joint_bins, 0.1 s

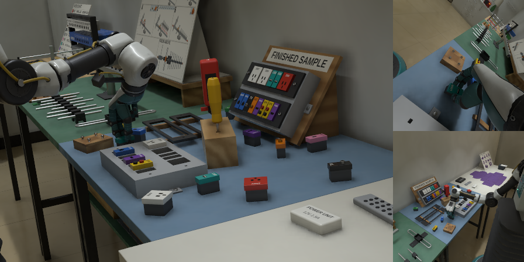R joints 26 1 74 37 -91 -75, 501 -137 43, 0 0 -100, 20 98 0, 18, tips 15 30 124, 24 62 125, 6 63 125, -10 40 62, -21 40 56. Torso joints 443. Base. Camera -455 -1461 455, 65 72 -25, 72 -69 -10

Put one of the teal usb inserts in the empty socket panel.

125 129 144 129 121 142 7 128 128 128 128 128 128 128 128 128 128 128 126 128 128 127 128 128 128 128
